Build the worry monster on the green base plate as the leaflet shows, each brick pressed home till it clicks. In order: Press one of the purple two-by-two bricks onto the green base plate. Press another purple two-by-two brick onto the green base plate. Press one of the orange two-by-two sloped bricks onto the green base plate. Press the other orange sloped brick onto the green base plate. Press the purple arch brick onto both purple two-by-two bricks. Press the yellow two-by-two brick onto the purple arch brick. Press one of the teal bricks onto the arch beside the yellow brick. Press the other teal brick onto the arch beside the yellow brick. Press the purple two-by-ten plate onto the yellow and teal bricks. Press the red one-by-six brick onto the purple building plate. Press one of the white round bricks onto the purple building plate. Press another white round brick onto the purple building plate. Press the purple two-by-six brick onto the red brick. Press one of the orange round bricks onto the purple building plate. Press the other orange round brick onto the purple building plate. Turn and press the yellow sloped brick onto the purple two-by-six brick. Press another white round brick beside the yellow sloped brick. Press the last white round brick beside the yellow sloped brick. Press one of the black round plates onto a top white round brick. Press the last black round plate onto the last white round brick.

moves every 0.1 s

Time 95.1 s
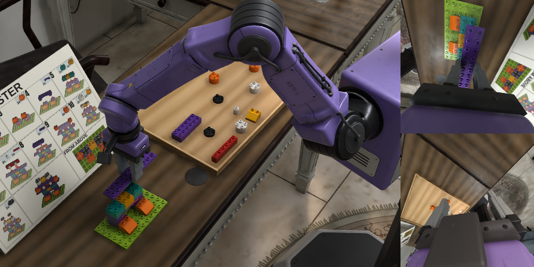C545 R572693636500600500598500520094e640652590 L454743459500600501417500555031e519636449

L487506458
L492510476
L496512489
L499510497
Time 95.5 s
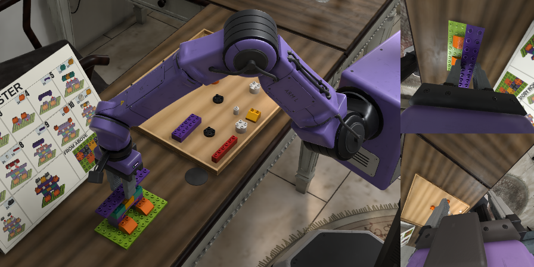C545 R572693636500600500598500520094e641652590 L452745450500600500416500555031e516638443

L500507499
L500504500
hold
hold
hold
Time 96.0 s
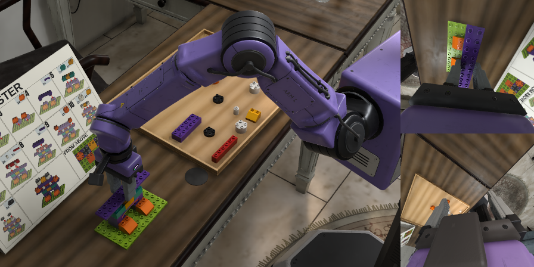C545 R572693637500600500598500520094e641652590 L452747450500600500416500555031e516639443

hold
L500503500501499501500
L500505499
L500507499
L500507499
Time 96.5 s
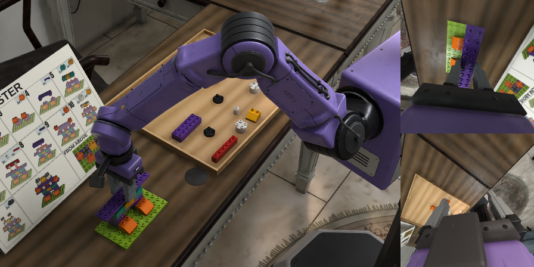C545 R572693637500600500598500520094e641652590 L452748450499600501416499554031e515639443

L501505501
L501503502e501499505
L500502502
L498502501
